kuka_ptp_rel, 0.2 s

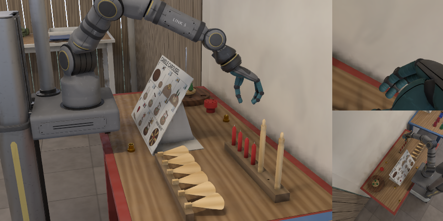R joints 61 39 41 88 -36 27 13, 552 -258 224, 0 0 -100, 94 -34 0, 26, tips 13 20 104, 20 59 105, 5 59 105. Torso joints 595. Base. Camera 50 -1289 594, 22 92 -34, 97 -24 -2

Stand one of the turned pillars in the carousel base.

PTP_REL {A1 -0.11, A2 4.10, A3 -2.11, A4 -7.99, A5 0.88, A6 3.16, A7 -1.08}
GRIP(26.7)
